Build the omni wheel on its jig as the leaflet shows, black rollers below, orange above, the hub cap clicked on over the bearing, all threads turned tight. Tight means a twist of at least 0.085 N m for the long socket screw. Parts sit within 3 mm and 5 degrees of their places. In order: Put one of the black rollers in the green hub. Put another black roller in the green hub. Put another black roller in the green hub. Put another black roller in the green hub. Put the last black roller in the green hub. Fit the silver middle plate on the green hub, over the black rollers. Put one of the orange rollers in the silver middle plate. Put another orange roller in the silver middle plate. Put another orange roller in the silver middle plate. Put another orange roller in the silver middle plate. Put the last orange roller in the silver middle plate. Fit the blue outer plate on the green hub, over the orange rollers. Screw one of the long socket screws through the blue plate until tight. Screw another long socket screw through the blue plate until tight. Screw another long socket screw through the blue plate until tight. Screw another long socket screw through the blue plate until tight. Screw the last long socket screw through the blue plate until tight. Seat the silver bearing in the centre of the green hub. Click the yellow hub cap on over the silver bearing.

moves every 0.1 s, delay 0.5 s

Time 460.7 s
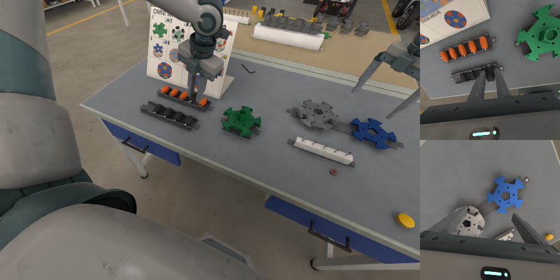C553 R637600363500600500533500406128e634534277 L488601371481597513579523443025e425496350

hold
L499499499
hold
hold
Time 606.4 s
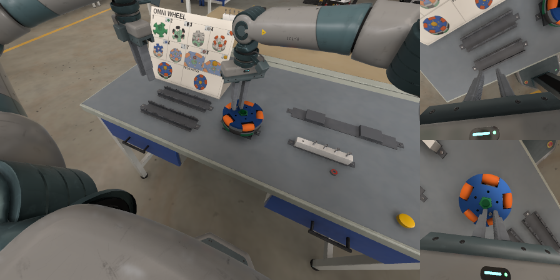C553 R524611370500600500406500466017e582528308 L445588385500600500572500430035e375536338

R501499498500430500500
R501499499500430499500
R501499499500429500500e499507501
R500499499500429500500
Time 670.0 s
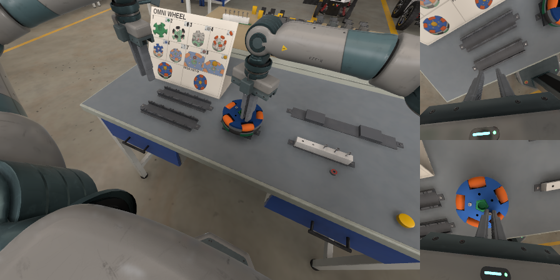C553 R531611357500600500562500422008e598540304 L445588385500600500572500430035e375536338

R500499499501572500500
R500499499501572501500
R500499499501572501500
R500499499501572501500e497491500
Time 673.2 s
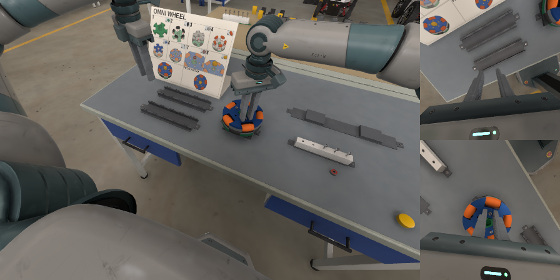C553 R531611357500600500407500464017e598536304 L445588385500600500572500430035e375536338

R500499498500429500500
R500499498500429499500e498503501
R500500499500429499500
R500500499500428499500
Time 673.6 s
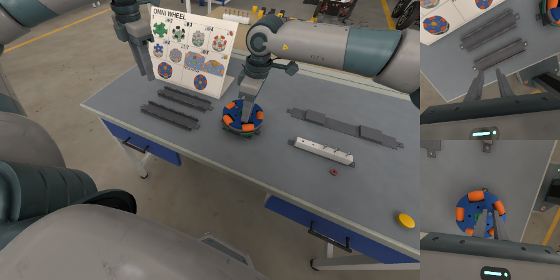C553 R531611356500600500465500406017e598539304 L445588385500600500572500430035e375536338

R500499499500429500500
R501499498500445500500
R501499499500468500483
hold
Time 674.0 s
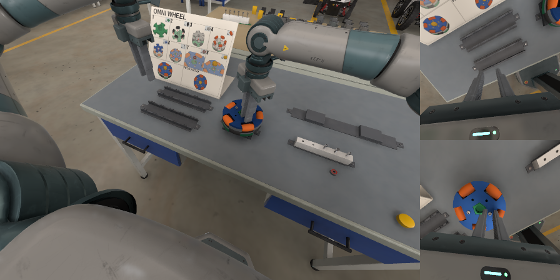C553 R531611357500600500546500411017e598541304 L445588385500600500572500430035e375536338

hold
hold
R500499499500524500500
R500499499500548500500
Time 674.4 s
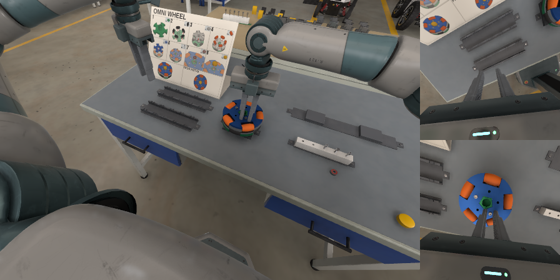C553 R531611357500600500596500472017e599542304 L445588385500600500572500430035e375536338

R500499499500566500500
R500499499500570500500
R500498499501571500500
R500498499501572500500e498493500
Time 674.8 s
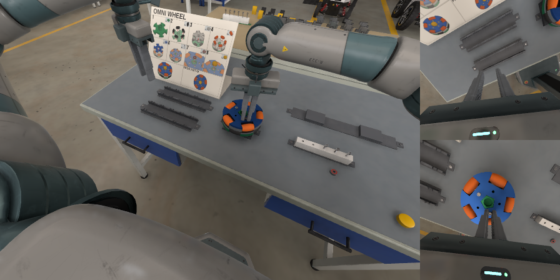C553 R531611357500600500599500483009e598542304 L445588385500600500572500430035e375536338

R500498499501572500500
R500498499501572501500
R500498499501572501500
R500498499501572501500
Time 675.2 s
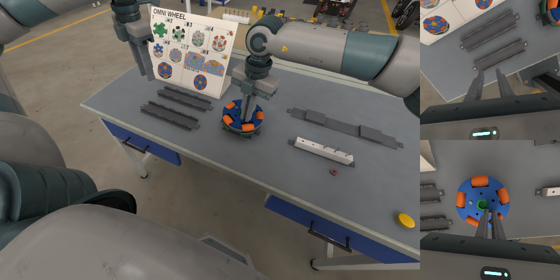C553 R531611357500600500569500428009e598541304 L445588385500600500572500430035e375536338

R500498499500572500500
R500498499500572500500
R500498499500572500500e497492500
R501498499501572500500
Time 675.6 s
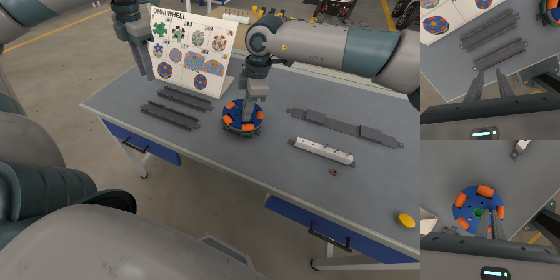C553 R531611356500600500491500400009e598539304 L445588385500600500572500430035e375536338

R501498499501572500500
R501498499501572500500
R501498498500572500500
R501498498500572500500e495489500
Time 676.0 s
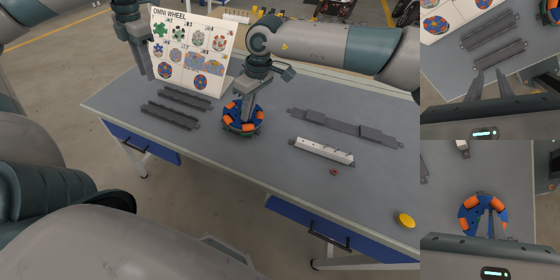C553 R531611357500600500419500441009e597537304 L445588385500600500572500430035e375536338

R500498498500566500500
R500499498500546500500
R500499498500524500500
hold
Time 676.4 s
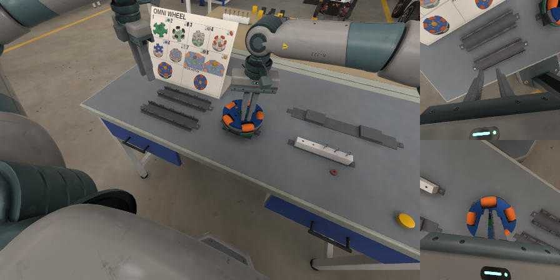C553 R531611357500600500402500522009e597534304 L445588385500600500572500430035e375536338

R501499499
hold
hold
R501499499500516500500
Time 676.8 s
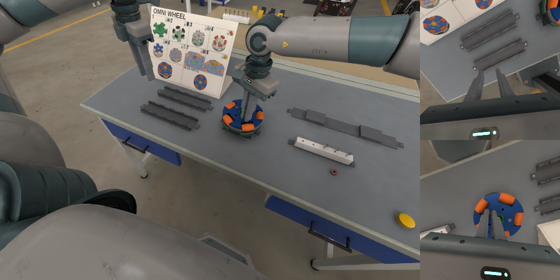C553 R531611357500600500444500583008e596530303 L445588385500600500572500430035e375536338

R501499499500539500500
R501499499500545500500
R500499499501531500500
hold
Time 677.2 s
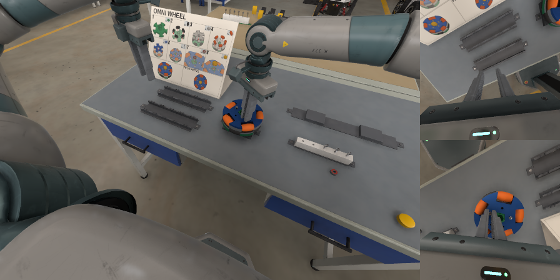C553 R531611357500600500450500587008e596530303 L445588385500600500572500430035e375536338

hold
R500499499500501500500
hold
hold
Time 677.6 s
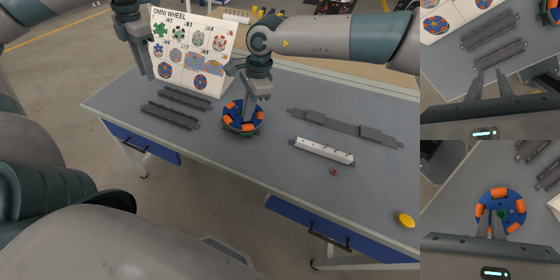C553 R531611357500600500485500599008e596528303 L445588385500600500572500430035e375536338

R500499499500522500500
R500499499501541500500
R500499499501539500500
R500499499501523501500
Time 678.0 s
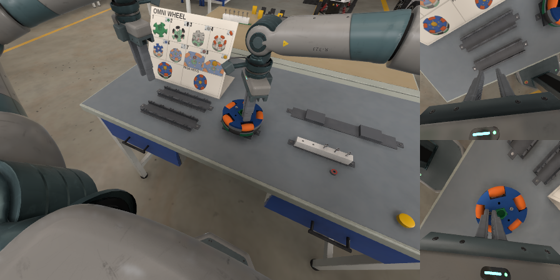C553 R531611357500600500491500600008e596528303 L445588385500600500572500430035e375536338

R500499499500508501500
hold
hold
R500499499500500500514
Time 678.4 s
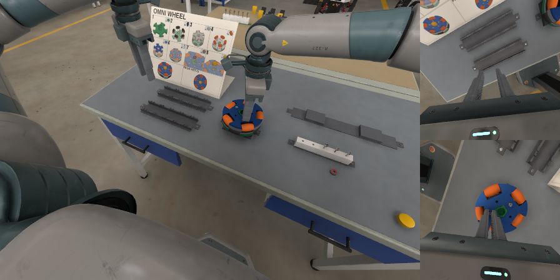C553 R531611357500600500519500598008e595527303 L445588385500600500572500430035e375536338

hold
hold
hold
R501498498
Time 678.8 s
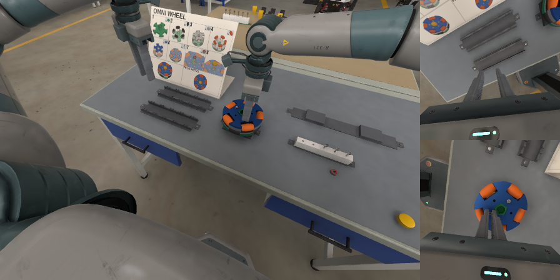C553 R531611357500600500531500595008e595526303 L445588385500600500572500430035e375536338

R501496498501499500500
R503493498501495500500
R510487496500484500500
R520483492500472500500
R536482486500457500500
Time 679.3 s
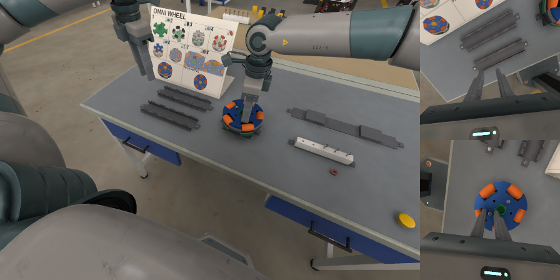C553 R531611357500600500531500595022e595526303 L445588385500600500572500430035e375536338

R550484481500446500500
R562490477500439500500
R567495475500437500500
R568501475500437499500
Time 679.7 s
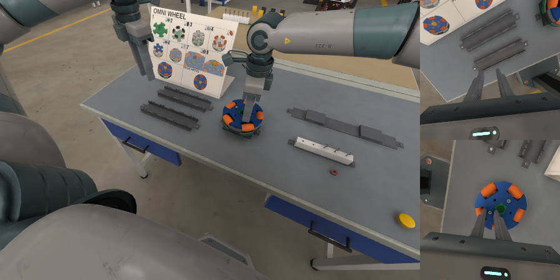C553 R532609356500600500525500597022e596525302 L445588385500600500572500430035e375536338

R567503475500438499500
R567506475500438499500e546515462
R566508475499438499500e543513460
R564511477499438499500
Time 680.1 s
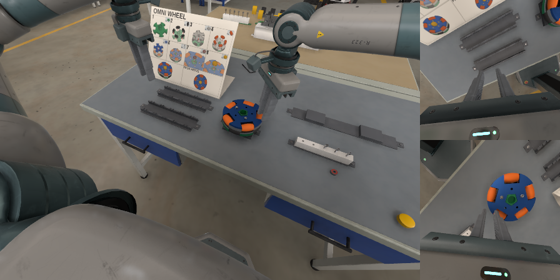C553 R546604351500600501468499595022e610525295 L445588385500600500572500430035e375536338

R560514478499439499500
R551516481500443500500
R541517484500449500500
R528514489500462500500
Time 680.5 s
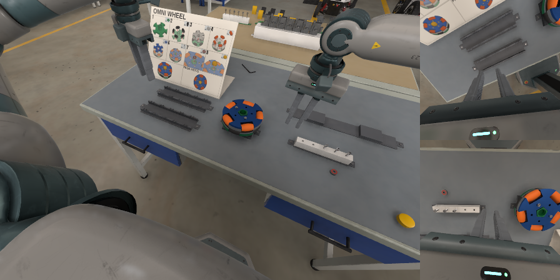C553 R569605343500600501413499549022e629530282 L444588385500600500572500430035e375536338

R517511493500476499500
R508506496500488499500
R503503498
hold
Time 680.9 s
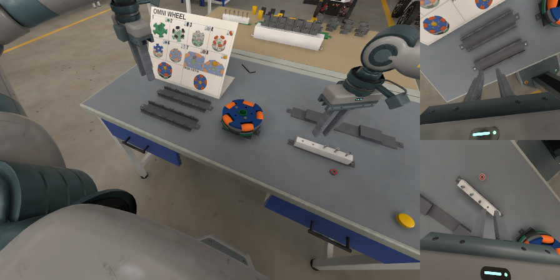C553 R590610336500600500402500479022e641535268 L444588385500600500572500430035e375536338

hold
hold
hold
hold
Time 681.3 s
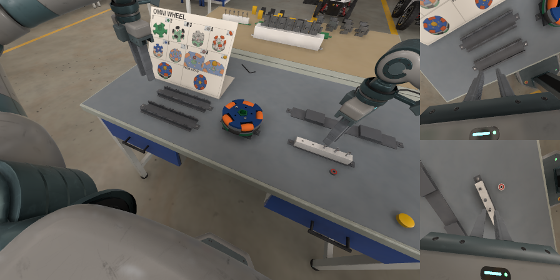C553 R597614333500600500416500446022e645539263 L444588385500600500572500430035e375536338

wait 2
R500502499
R500504499
R500506499
R500506499
R500507499
R500509498
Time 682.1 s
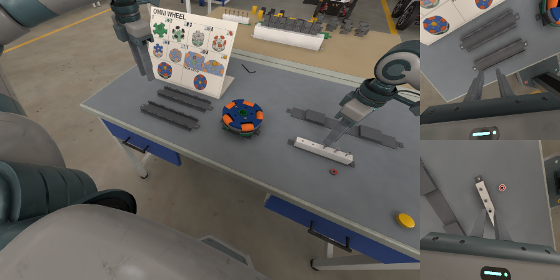C553 R597614333500600500416500445022e645539263 L444588385500600500572500430035e375536338

R500509498
R500507499
hold
R501501499500500501478
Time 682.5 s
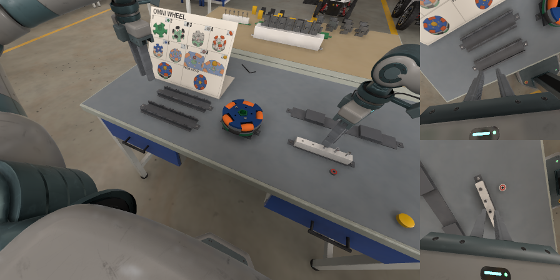C553 R597616334500600500416500445022e645540263 L444588385500600500572500430035e375536338

hold
hold
hold
R500499499
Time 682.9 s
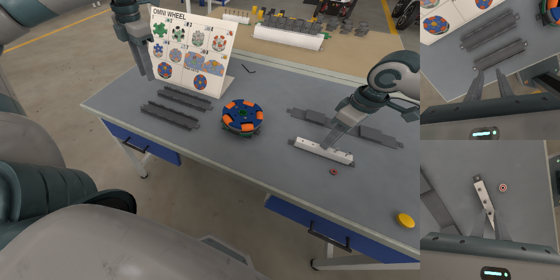C553 R597619333500600500416500445022e645542264 L444588385500600500572500430035e375536338

R500496499
R500491499
R500483499e498488501
R500475499500499500500
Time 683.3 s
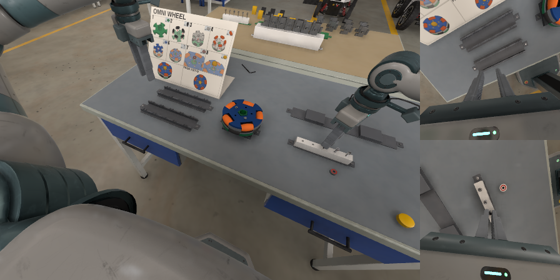C553 R597620334499600500416500445008e646542263 L444588385500600500572500430035e375536338

R499470499500496500500
R497467500500490500500
R490468505500476500500
R480469511500461500500
R468473518500447499500
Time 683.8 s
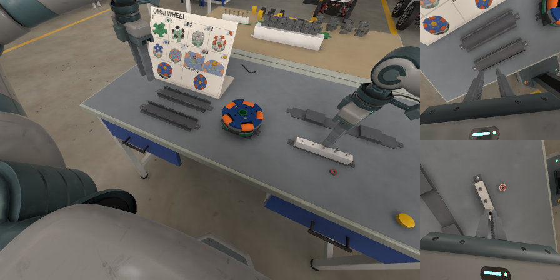C553 R597616333499600500416500445008e645541263 L444588385500600500572500430035e375536338

R457476525500439499500
R449480528500435500500e464493543
R446482531500434500500
R445485532501434500500
